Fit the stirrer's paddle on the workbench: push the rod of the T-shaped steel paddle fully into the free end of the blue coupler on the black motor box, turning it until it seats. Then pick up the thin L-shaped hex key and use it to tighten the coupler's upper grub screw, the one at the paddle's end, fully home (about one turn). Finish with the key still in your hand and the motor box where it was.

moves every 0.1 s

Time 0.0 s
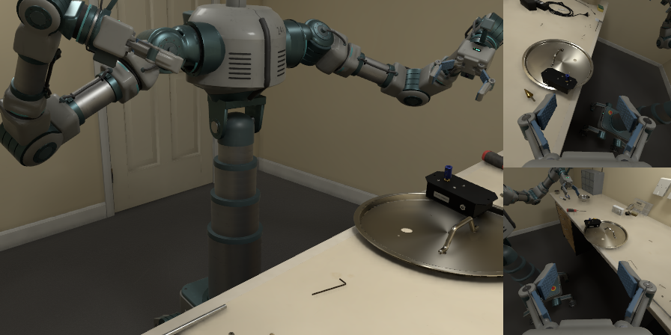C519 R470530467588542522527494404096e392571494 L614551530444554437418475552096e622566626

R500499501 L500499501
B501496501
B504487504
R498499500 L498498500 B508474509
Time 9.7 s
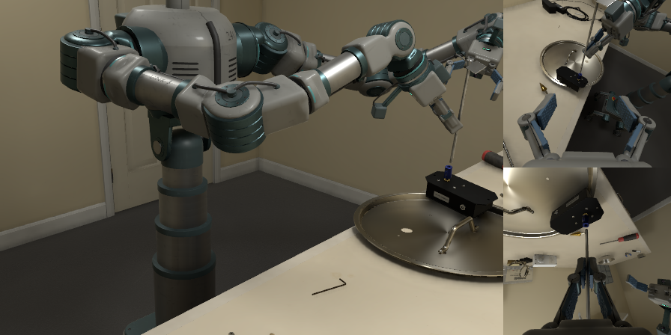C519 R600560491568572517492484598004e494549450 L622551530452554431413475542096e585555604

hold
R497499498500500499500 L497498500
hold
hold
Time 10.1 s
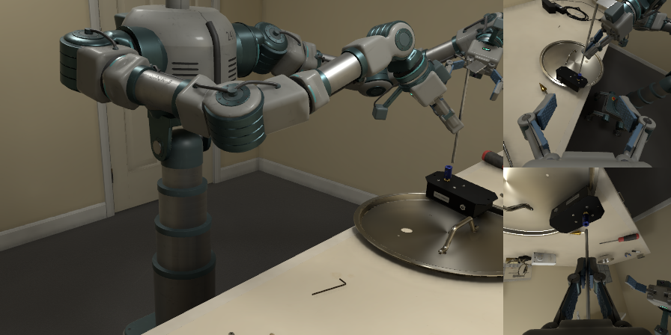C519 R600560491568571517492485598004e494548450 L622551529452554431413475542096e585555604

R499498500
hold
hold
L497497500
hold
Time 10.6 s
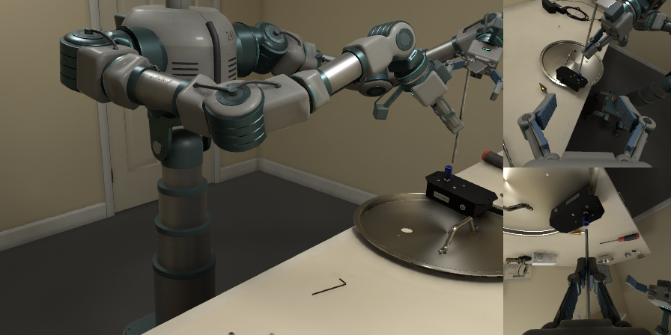C519 R600560491568571517492485598004e494548450 L622551530452554431413475542096e585555604

hold
hold
R494501499
R490504499501500499500
R492503499
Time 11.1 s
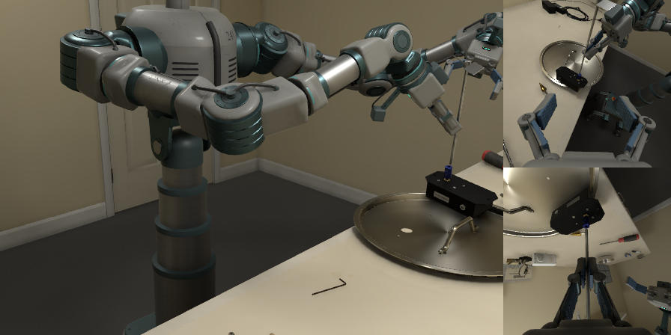C519 R598561491569571517492484598004e493550449 L622551530452554431413475542096e585555604

hold
hold
L498498501
hold
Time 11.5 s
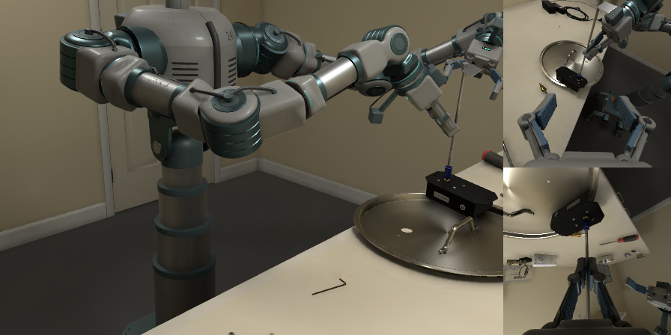C519 R598562491569570517492484598004e492550448 L621551530452554431413475542096e585555604

hold
R497497500
R497496500
hold
hold
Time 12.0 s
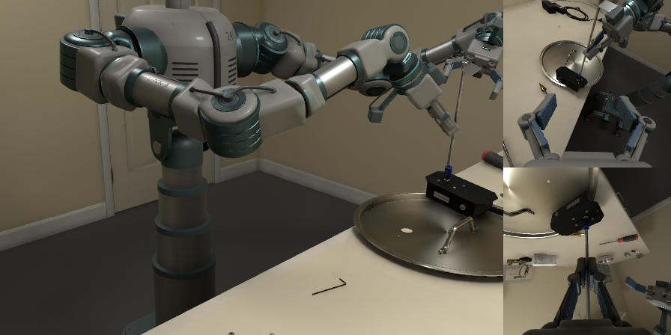C519 R598561491569570517492484598004e492550448 L621551530452554431413475542096e585555604

R498499500
R498501500
R498501500
R499500500
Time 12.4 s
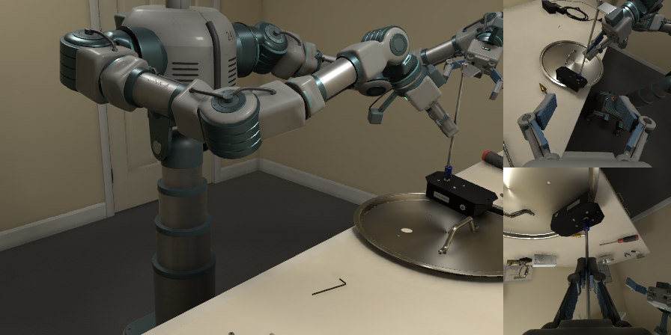C519 R598562491569570517492484598004e492551448 L621551530452554431413475542096e585555604

R498499501
hold
R497499500
R498499499
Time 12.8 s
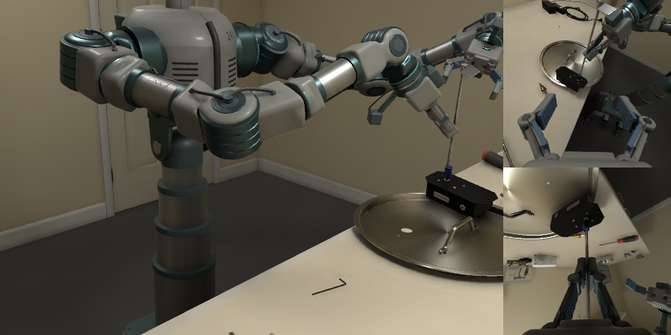C519 R598562491569570517492484598004e492551448 L621551530452554431413475542096e585555604

hold
R499499499
R499500500
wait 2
R499499500
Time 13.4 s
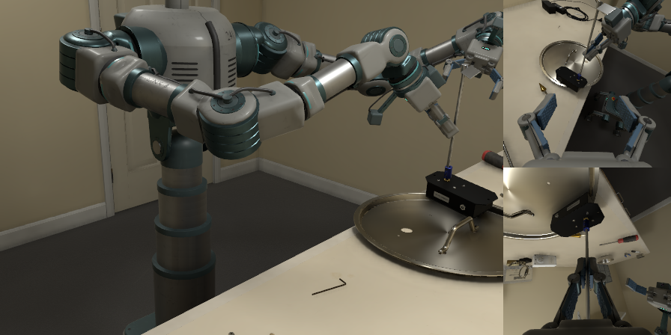C519 R598562491569570517492484598004e492551448 L621551530452554431413475542096e585555604

R499498500
R500497500
hold
R499498501
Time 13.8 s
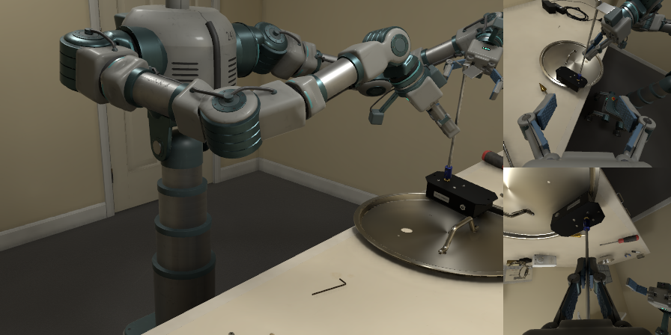C519 R598562490569571517492484598004e492550449 L621551530452554431413475542096e585555604

R499499501
hold
R498500500
R498500500
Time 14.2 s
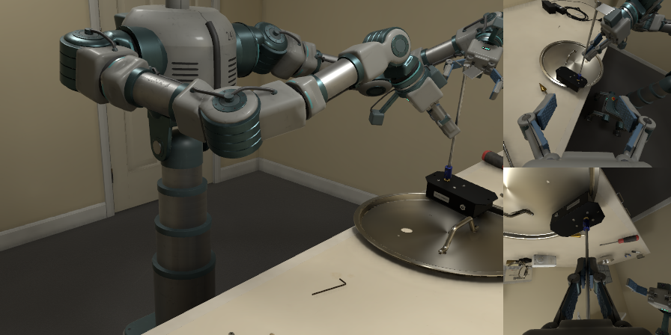C519 R598563491569570517492484598004e493551449 L621551530452554431413475542096e585555604

R498500500
hold
R498499500
hold
hold
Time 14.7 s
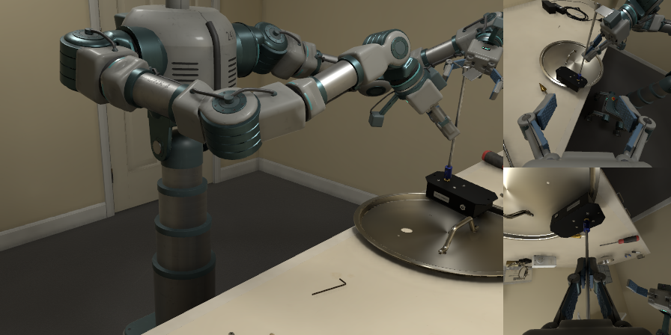C519 R598564491569570517492484598004e492551449 L621551530452554431413475542096e585555604

R497499501500505500500
R497501502500511501500
R498501503500514502500e508500513
R498501502500515502500
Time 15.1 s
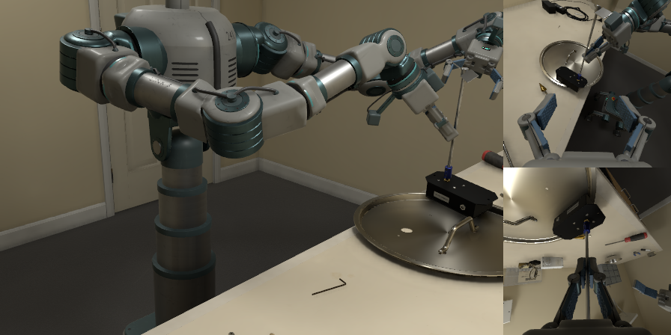C519 R598564491569571510502484599004e494551451 L621551530452554431413475542096e585555604

R498501501501515502500
R498500502501514502500
R499499501500514502500e509490514
R499499501500513502500e508484511
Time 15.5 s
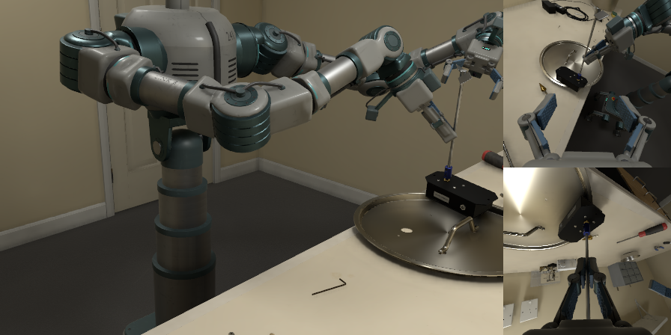C519 R598565492567574495527483595004e497549455 L621551530452554431413475542096e585555604

R499499500500508501500
hold
R498499500
hold
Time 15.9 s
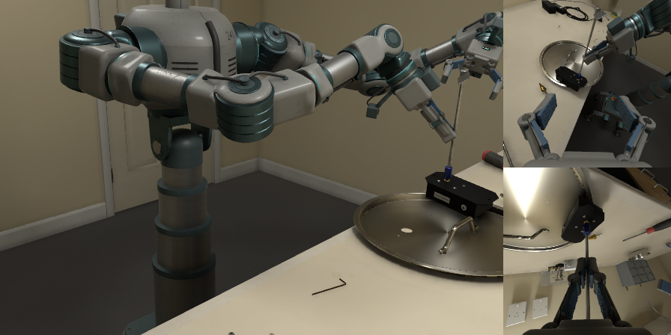C519 R598565492566575490534483593004e498546456 L621551530452554431413475542096e585555604

R499499500501500501524
hold
R498499501500500500500
hold
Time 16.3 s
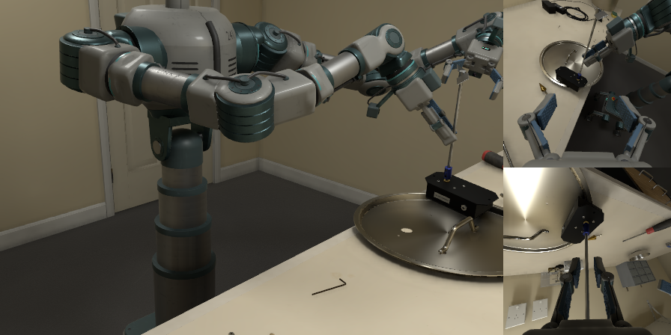C519 R598566492565575490534483593030e498546456 L621551530452554431413475542096e585555604

R498498500
hold
hold
hold
R490498502
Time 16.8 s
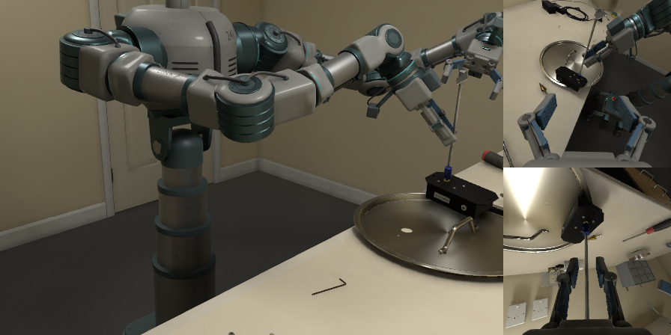C519 R598566492565575490534483593030e498546456 L621551530452554431413475542096e585555604

R481498505500501500486 L496499500500500499460
R474498504502503499500 L484501497500501499460
R469498500506508498500 L470503493499502500460
R467497488513519497500 L456506489499502500460
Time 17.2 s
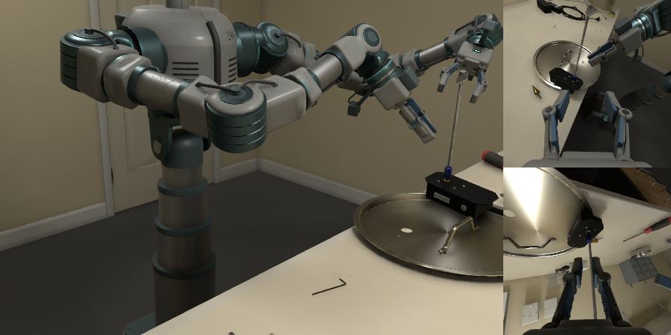C519 R589565494566574489539479590016e494549451 L616552528451554431413475543061e583556608

R468496476520530495500 L448508486500503499473
R469496470523534493500e483518482 L445510484500504499500
R469497469524535492500e481508478 L445510482499505499500
R469497468524535491500e480501476 L446510480499505499500
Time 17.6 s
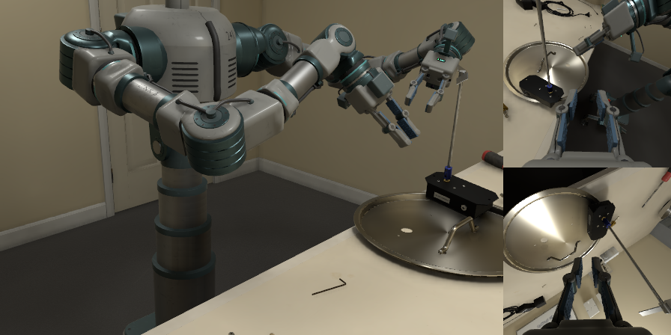C519 R573564481567572481571446546016e486556442 L590557521448554434415478548034e578557617

R469496469523535490500e479493473 L447510478499505499500
R469497469524535489500e478492474 L449512476500505499500
R469497469524534488500e476494476 L451511474500505498500
R469497469524533487500e474495477 L452511471499506498500
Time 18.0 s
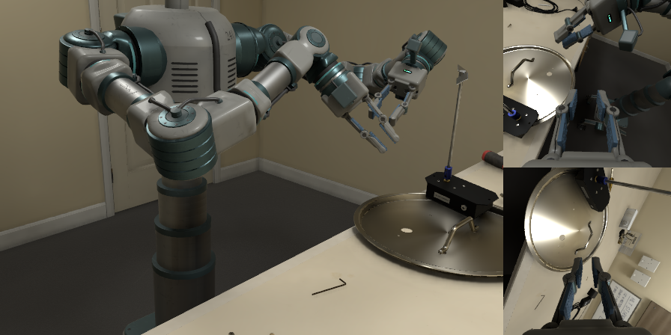C519 R560563468567569471568428486016e475553430 L569562510445556438418480554034e578562615

R468496469524533486500e473494478 L453511468499506498500
R469496469524533486500e472494479 L456511465499506497500
R469496469523532485500e471492480 L459512462499506497500
R469497470523531484500e470499483 L461512459499507497500
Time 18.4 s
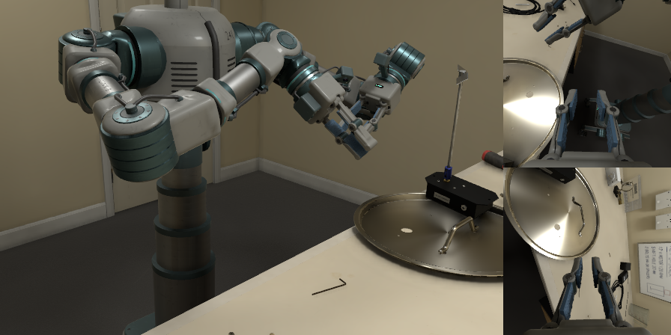C519 R547562456566565462532430436016e462551421 L551568495442557442423483562034e580571600

R469497470524531483500e469501485 L464512457499507496500
R469496470524531482500e467502486 L468511454499507496500
R469496470523531481500e466502487 L472512452499507496500
R469497470523530480500e466511491 L476512451499507495500
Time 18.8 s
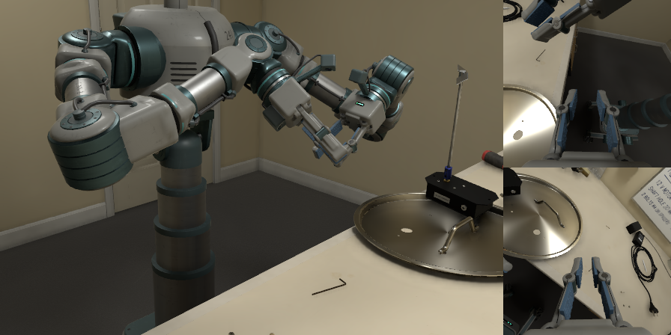C519 R533561443565561454480456413016e447552415 L538574475438560449430488570034e580579575

R470496471522528480500e466519495 L479512449499507495500
R475497477518523483500e472519498 L483511447499507495500
R482497484512517487500e481512500 L487510446499506495500
R490498492506509493500 L491511445499506495500
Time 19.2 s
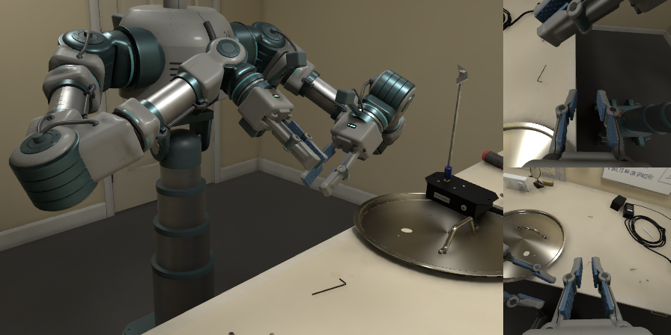C519 R524561434564557449446485417016e435558414 L531579453437563455437493577034e576580551

L494510445498507495500
L498510445499507495500
L502509444499506495500
L505508444499506494500
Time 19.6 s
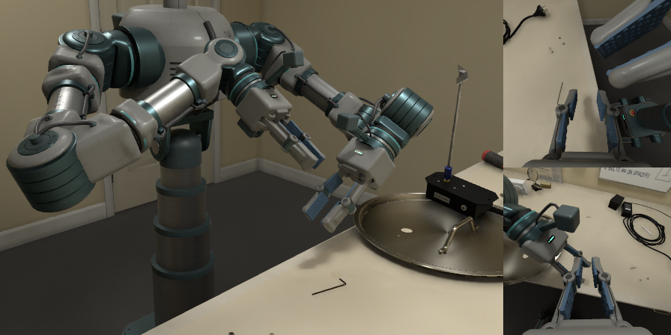C519 R524561434564557448446486417016e434559414 L530585429436566461446497584034e568574528

L506507447499505494500
L505506457499504495500
L504503469499503497500
L503500485499501498500
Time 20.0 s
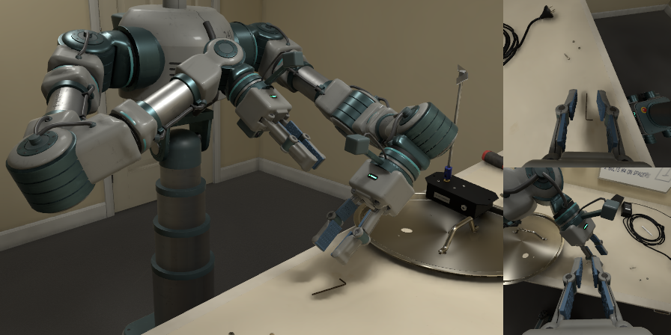C519 R523561433564557448446486417016e434559414 L531588411436569466452499588034e557562510

L501499496
hold
L501498502499500499500
hold
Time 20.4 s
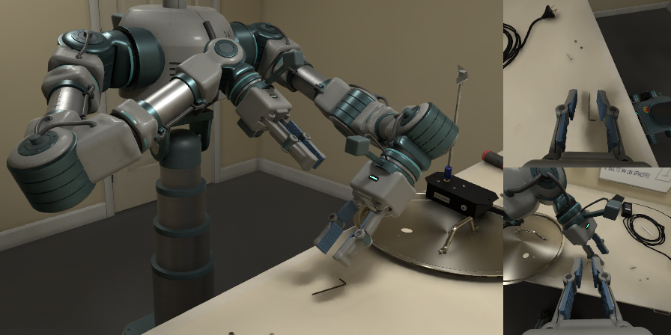C519 R524561434564557448446486417016e434559414 L532588411437570465452501588034e557561509

hold
L499498502
hold
R500499502
R501499503
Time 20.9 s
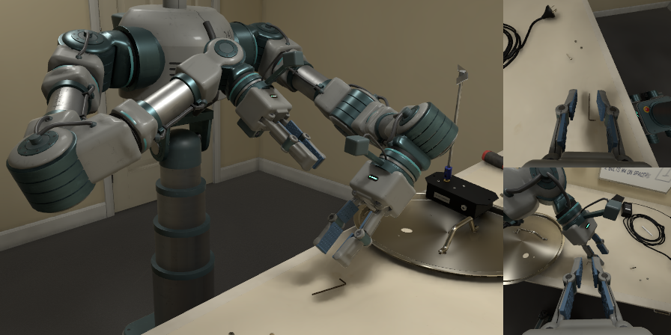C519 R523561434564557448446486417016e434559414 L532588411437570465452501587034e557561509

hold
hold
hold
L495508501500500500486
